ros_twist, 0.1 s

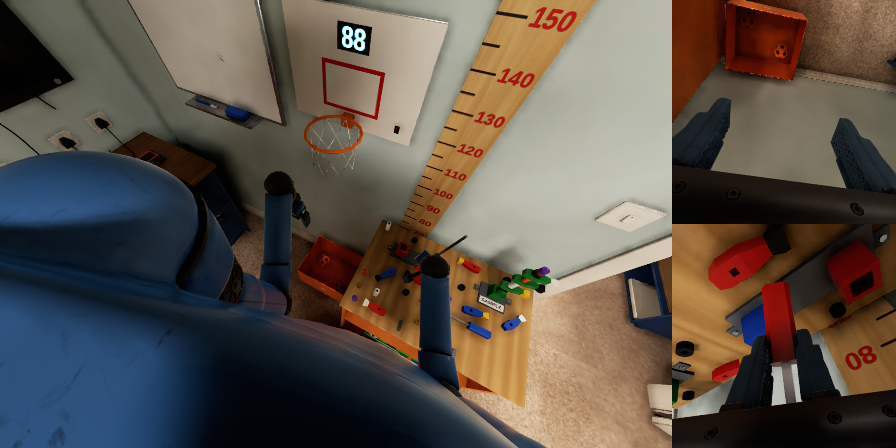R 548 -117 840, 51 -4 -86, 37 92 17, 25. L 429 384 960, 17 6 -98, -1 100 6, 94. Base. Camera 91 33 1654, 47 25 -85, 47 -88 0

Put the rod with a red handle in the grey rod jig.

right_twist: {linear: {x: 0.083, y: 0.127, z: 0.035}, angular: {x: -0.36, y: -0.29, z: 0.50}}
right_gripper: {position: 0.000}
left_twist: {linear: {x: 0.000, y: 0.000, z: 0.000}, angular: {x: 0.00, y: 0.00, z: 0.00}}
left_gripper: {position: 0.094}
cmd_vel: {linear: {x: 0.000, y: 0.000}, angular: {z: 0.00}}
